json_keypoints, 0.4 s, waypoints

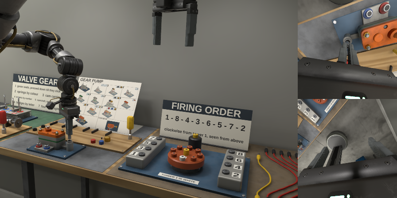R 500 -389 486, 0 0 -100, 0 -100 0, 110. L 436 170 86, 0 1 -100, 1 100 1, 5. Camera 36 -891 484, 60 77 -22, 79 -61 3
{"right": {"points": [499.6, -389.3, 606.2, 499.6, -324.2, 486.2, 499.5, -454.2, 486.1]}, "left": {"points": [436.4, 169.4, 206.4, 436.1, 182.8, 86.5, 435.8, 157.3, 86.3]}}

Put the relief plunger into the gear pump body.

{"right": {"points": [499.1, -389.3, 606.3, 499.2, -324.2, 486.3, 499.0, -454.2, 486.2]}, "left": {"points": [436.2, 169.7, 203.6, 436.2, 180.3, 83.6, 435.9, 160.3, 83.5]}}
